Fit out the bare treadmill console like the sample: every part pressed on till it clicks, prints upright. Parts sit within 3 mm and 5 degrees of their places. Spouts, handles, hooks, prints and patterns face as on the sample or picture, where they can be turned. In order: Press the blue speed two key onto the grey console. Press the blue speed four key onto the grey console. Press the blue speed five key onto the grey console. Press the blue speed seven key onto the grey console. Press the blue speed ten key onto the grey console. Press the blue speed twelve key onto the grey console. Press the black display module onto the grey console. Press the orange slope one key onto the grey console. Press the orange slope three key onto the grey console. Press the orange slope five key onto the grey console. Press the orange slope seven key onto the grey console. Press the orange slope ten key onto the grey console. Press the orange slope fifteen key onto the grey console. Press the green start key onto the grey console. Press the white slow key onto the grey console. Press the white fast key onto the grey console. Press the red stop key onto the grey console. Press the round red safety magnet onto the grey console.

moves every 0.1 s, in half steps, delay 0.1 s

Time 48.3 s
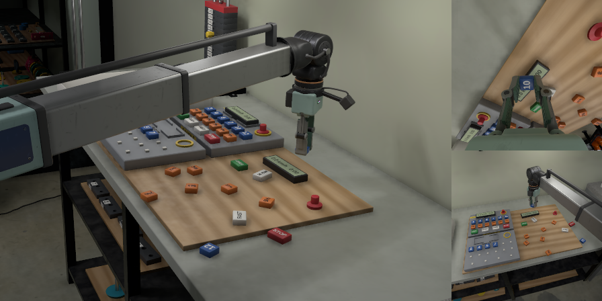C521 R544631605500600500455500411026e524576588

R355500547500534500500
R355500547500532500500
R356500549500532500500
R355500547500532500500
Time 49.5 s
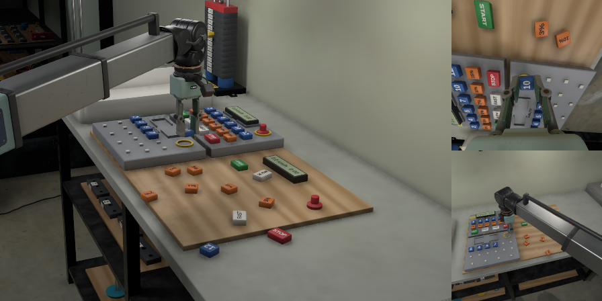C521 R474631628501600500414500448026e462576606

R423512525500520502500
R450514515500514502500
R473512510
hold
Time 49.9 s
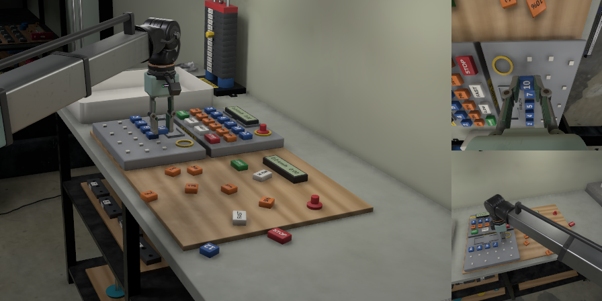C521 R464633631500600500410500457026e454577608

hold
hold
hold
R500512500
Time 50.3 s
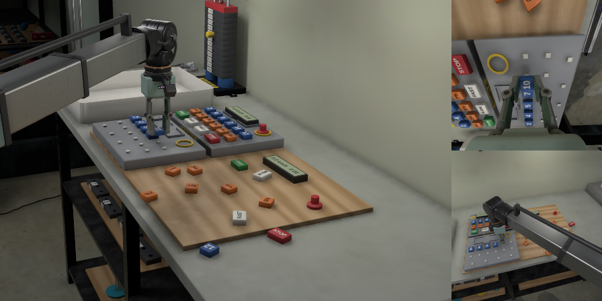C521 R463633631500600500410500457026e453578609

R500522500
R500528500
R500528500
R500524500
